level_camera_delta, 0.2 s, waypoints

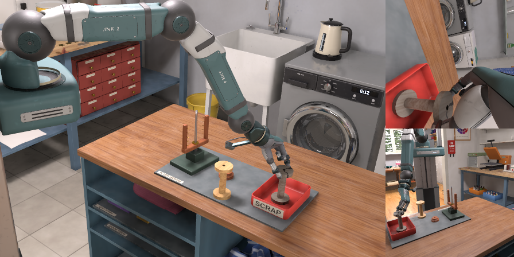R 303 743 1220, 45 83 -32, 58 0 82, 33, tips 15 13 124, 15 79 125, 6 45 63. Camera 867, 1 45 89, 100 -3 0

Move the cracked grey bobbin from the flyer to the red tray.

R500500499500500500513t500489500i500512500m500499503
